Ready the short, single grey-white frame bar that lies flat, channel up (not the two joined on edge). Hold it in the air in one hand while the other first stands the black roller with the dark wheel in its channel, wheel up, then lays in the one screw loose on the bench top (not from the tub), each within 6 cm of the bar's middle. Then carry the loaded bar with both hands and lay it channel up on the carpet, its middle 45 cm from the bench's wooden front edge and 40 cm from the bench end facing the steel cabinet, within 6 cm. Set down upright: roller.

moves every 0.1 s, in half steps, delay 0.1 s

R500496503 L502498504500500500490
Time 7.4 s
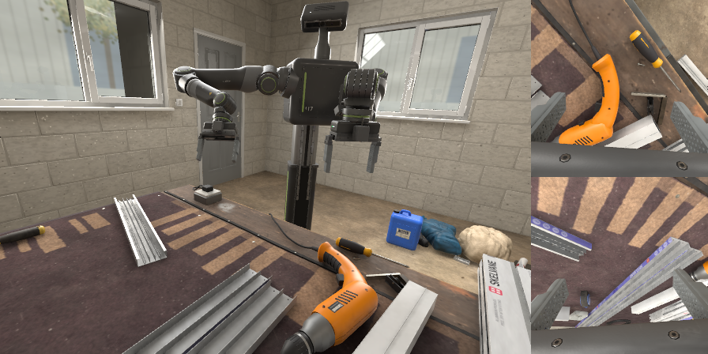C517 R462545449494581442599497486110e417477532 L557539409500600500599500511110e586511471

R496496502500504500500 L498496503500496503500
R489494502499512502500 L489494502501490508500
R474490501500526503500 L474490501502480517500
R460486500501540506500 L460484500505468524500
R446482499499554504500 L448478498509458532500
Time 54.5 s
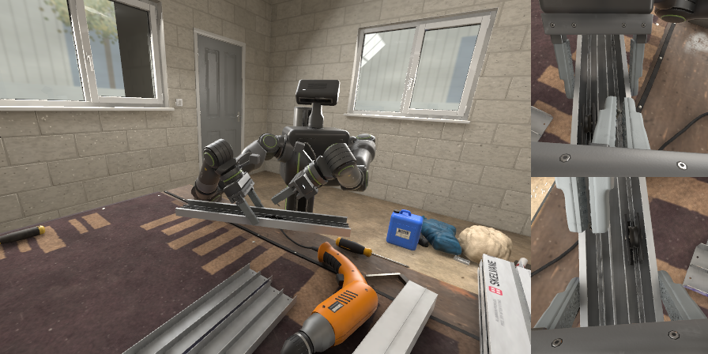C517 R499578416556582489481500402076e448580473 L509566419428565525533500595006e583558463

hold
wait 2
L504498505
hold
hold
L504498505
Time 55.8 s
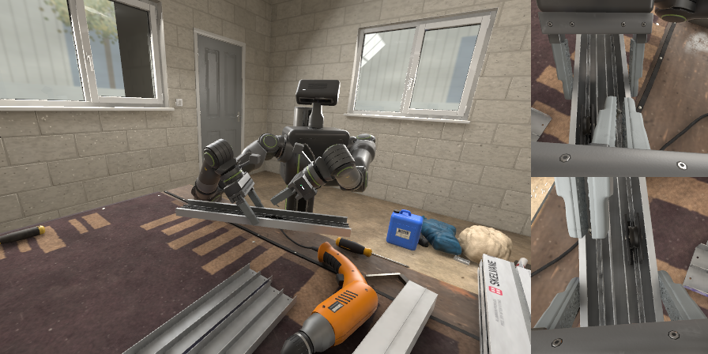C517 R499578416556582489481500402076e448580473 L508567419428565525532500595006e583560464

L500520507
L501518506
L502512504
L502506504500498500512
hold
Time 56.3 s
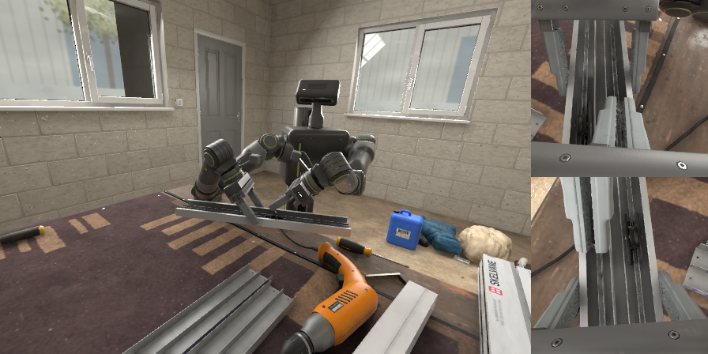C517 R499578416556582489481500402076e448580473 L508572420428565524531500595006e582564465

hold
hold
hold
hold
L504498505499500502540
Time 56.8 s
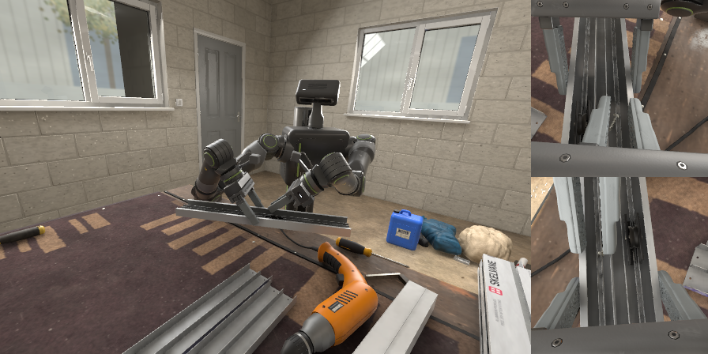C517 R499578416556582489481500402076e448580473 L507572420428565524531500595018e582564465

L508494503499500502540
L514488501500500500540
L532480497500500500540
L553480490500498500539
L575484481499494502500
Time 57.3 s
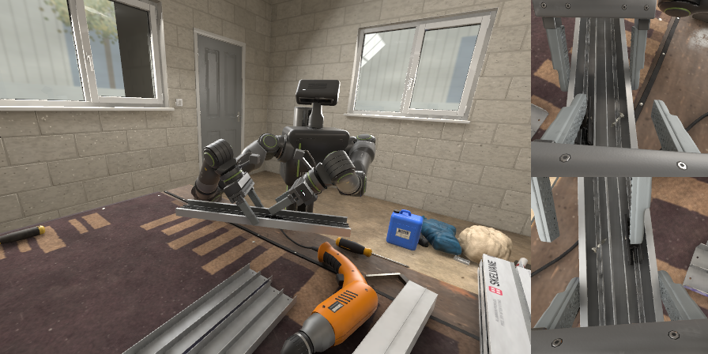C517 R499578416556582489481500402076e448580473 L511570419427565523531500595075e584565465

L588488477500492503500
L598494474500492503500
L602498472500490503500
L599502472500492503500
L591508476500494503500
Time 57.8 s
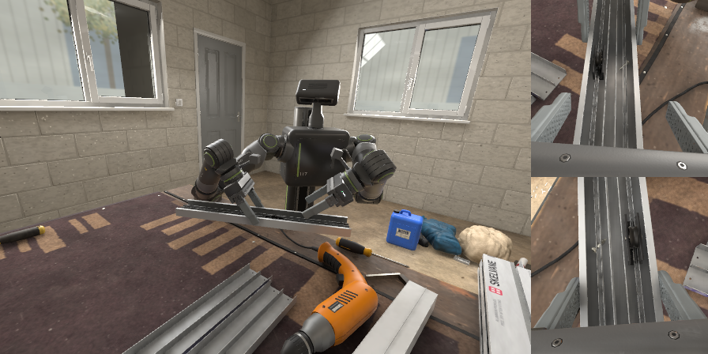C517 R499578416556582489481500402076e448580473 L537568411424563517522501597100e602571460

L573516483502494501500
L557524488
L536528495
L523530500
L512524501
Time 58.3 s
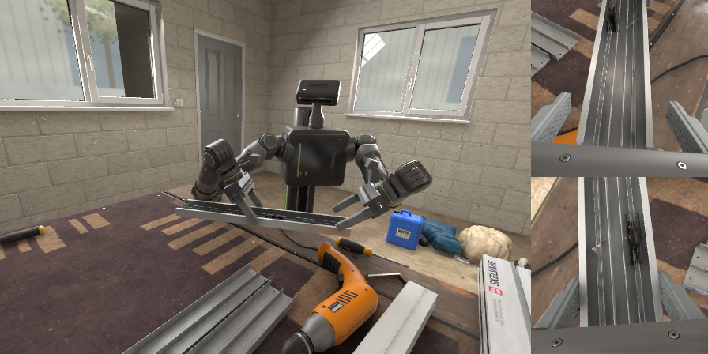C517 R499578416556582489481500402076e448580473 L553574406423562515519500598100e611576460

L506516502500500500460
L503506502500500500460
L502502504499500502460
hold
L500498503500500500500
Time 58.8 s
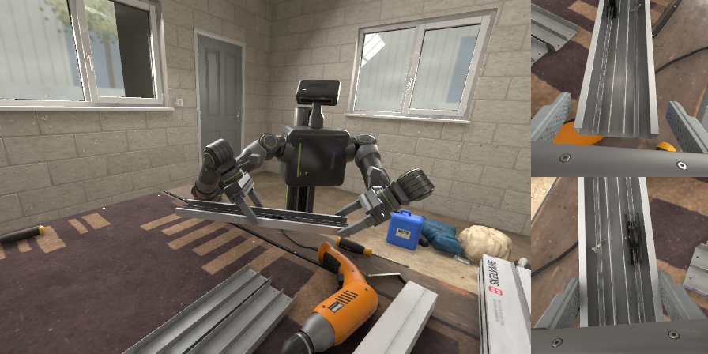C517 R499578416556582489481500402076e448580473 L554578406423562515519500598095e612578461

L500496503500500500460
L501496506500500500460
L501498506500500500490
L502498504500500500490
L500498503500500500490
